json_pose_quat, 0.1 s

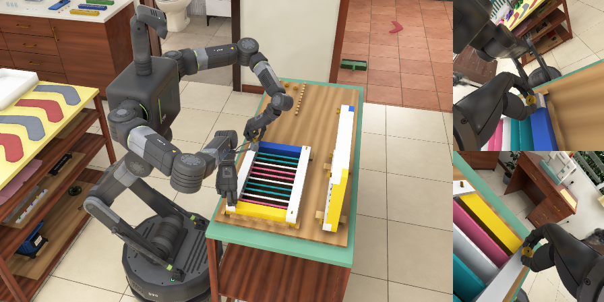R 387 -186 76, 1 0 -100, 27 -96 0, 18, tips 14 30 124, 24 61 125, 6 64 125, -11 43 56, -22 42 51. L 387 193 77, 0 -1 -100, 98 21 0, 18, tips 16 -31 124, 24 -63 125, 7 -64 125, -10 -43 56, -22 -42 51. Base. Camera 697 -1221 1171, -23 74 -63, 96 28 -3
{"right": {"position": [0.387, -0.186, 0.076], "rotation": [0.002, -0.990, -0.139, -0.006], "gripper": 0.018, "thumb": [0.014, 0.030, 0.124], "index": [0.024, 0.061, 0.125], "middle": [0.006, 0.064, 0.125], "ring": [-0.011, 0.043, 0.056], "little": [-0.022, 0.042, 0.051]}, "left": {"position": [0.387, 0.193, 0.077], "rotation": [0.004, 0.628, 0.778, -0.003], "gripper": 0.018, "thumb": [0.016, -0.031, 0.124], "index": [0.024, -0.063, 0.125], "middle": [0.007, -0.064, 0.125], "ring": [-0.010, -0.043, 0.056], "little": [-0.022, -0.042, 0.051]}, "base": [0.000, 0.000, 0.000]}

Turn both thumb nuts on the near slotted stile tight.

{"right": {"position": [0.386, -0.188, 0.076], "rotation": [-0.001, -0.984, -0.177, -0.001], "gripper": 0.004, "thumb": [0.014, 0.034, 0.123], "index": [0.024, 0.060, 0.125], "middle": [0.006, 0.062, 0.125], "ring": [-0.011, 0.044, 0.056]}, "left": {"position": [0.385, 0.193, 0.078], "rotation": [0.000, 0.597, 0.802, -0.002], "gripper": 0.004, "thumb": [0.015, -0.035, 0.123], "index": [0.024, -0.061, 0.124], "middle": [0.007, -0.062, 0.124]}}
